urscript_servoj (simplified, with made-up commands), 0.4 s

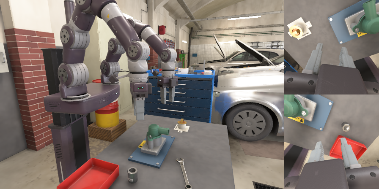R joints 15 13 15 112 -1 40 -40, 387 -282 224, -1 0 -100, 42 -91 0, 40. L joints -26 32 13 86 0 50 -19, 463 -11 208, 0 0 -100, -71 -70 0, 40. Torso joints 786. Base. Camera 545 -829 433, -25 94 -23, 97 25 -2
right: servoj([0.2701, 0.2314, 0.2651, 1.9627, -0.0121, 0.6900, -0.6897])
right: rq_move(147)
left: servoj([-0.4585, 0.5595, 0.2197, 1.4989, 0.0003, 0.8666, -0.3314])
left: rq_move(147)
set_torso([0.786])
set_base([0.000, 0.000, 0.0000])

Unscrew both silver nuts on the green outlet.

right: servoj([0.0600, 0.3459, 0.3718, 1.9627, 0.0071, 0.4666, -0.9148])
left: servoj([-0.5303, 0.5973, 0.2490, 1.4868, 0.0039, 0.8073, -0.9964])
